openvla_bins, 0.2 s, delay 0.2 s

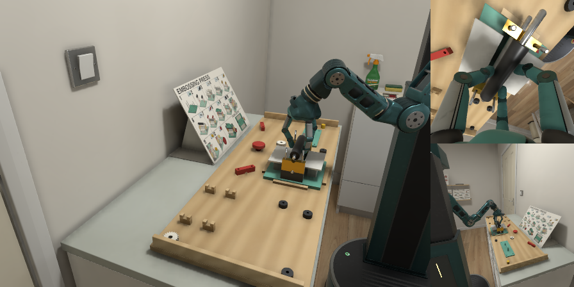R 272 3 976, 1 91 42, 92 16 -37, 41, tips 0 -24 155, 27 16 153, -27 16 154. Base. Camera 528, -1 -91 -42

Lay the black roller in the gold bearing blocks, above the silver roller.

128 128 128 128 128 128 46 128 128 128 128 128 128 128 128 128 128 128 128
